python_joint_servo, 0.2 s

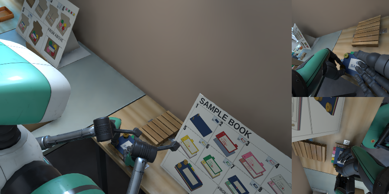R joints 16 5 -28 110 26 -81 153, 478 55 63, 47 84 -27, -13 -24 -96, 17, tips 15 31 125, 21 63 125, 4 63 125, -12 63 121, -28 65 110. L joints 19 16 -39 117 -23 -106 73, 446 131 37, 6 4 -100, -74 -67 -7, 6, tips 16 -32 124, 15 -60 125, 7 -44 72, -10 -40 64, -21 -39 58. Torso joints 220. Base. Camera -54 -510 1000, 52 52 -68, 73 -68 4
right.servo_j([0.282, 0.088, -0.493, 1.921, 0.451, -1.413, 2.669])
right.gripper.move(0.017)
right.move_thumb(0.015, 0.031, 0.125)
right.move_index(0.021, 0.063, 0.125)
right.move_middle(0.004, 0.063, 0.125)
right.move_ring(-0.012, 0.063, 0.121)
right.move_little(-0.028, 0.065, 0.110)
left.servo_j([0.324, 0.278, -0.683, 2.043, -0.403, -1.851, 1.282])
left.gripper.move(0.006)
left.move_thumb(0.016, -0.032, 0.124)
left.move_index(0.015, -0.060, 0.125)
left.move_middle(0.007, -0.044, 0.072)
left.move_ring(-0.010, -0.040, 0.064)
left.move_little(-0.021, -0.039, 0.058)
torso.move(0.220)
base.move(0.000, 0.000, 0.000)

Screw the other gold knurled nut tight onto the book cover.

right.servo_j([0.278, 0.088, -0.492, 1.919, 0.452, -1.403, 2.665])
right.gripper.move(0.018)
right.move_middle(0.004, 0.065, 0.126)
left.servo_j([0.305, 0.333, -0.679, 2.088, -0.345, -1.780, 1.218])
left.gripper.move(0.000)
left.move_thumb(0.018, -0.058, 0.113)
left.move_index(0.021, -0.034, 0.113)
left.move_middle(0.007, -0.044, 0.069)
left.move_ring(-0.010, -0.040, 0.061)
left.move_little(-0.020, -0.039, 0.056)
